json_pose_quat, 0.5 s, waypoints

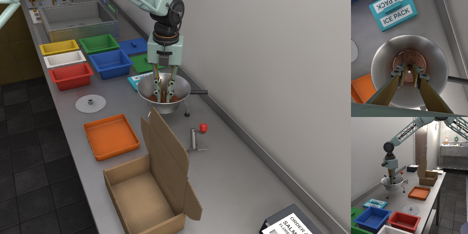R 881 421 90, 0 0 -100, 85 -53 0, 21. Camera 473 -367 753, 39 65 -66, 88 -47 5
{"arm": {"position": [0.881, 0.421, 0.090], "rotation": [0.001, -0.874, -0.486, 0.001], "gripper": 0.021}}

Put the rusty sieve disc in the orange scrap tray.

{"arm": {"position": [0.880, 0.420, 0.141], "gripper": 0.000}}
